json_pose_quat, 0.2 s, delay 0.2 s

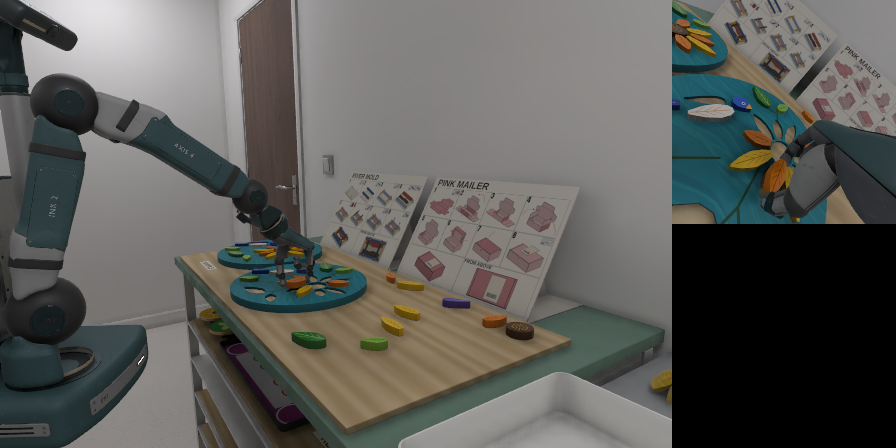R 449 300 56, -5 5 -100, 87 50 -1, 30, tips 14 14 124, 15 74 125, 6 44 66. Base. Camera 551 -696 362, -1 98 -17, 100 0 -3
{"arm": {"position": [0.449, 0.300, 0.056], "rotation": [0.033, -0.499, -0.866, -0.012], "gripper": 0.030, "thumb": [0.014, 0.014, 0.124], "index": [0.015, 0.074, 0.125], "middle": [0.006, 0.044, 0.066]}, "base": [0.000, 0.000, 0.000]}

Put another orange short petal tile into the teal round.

{"arm": {"position": [0.449, 0.301, 0.045], "rotation": [0.032, -0.499, -0.866, -0.015], "gripper": 0.015, "thumb": [0.014, 0.020, 0.123], "index": [0.016, 0.068, 0.125]}}
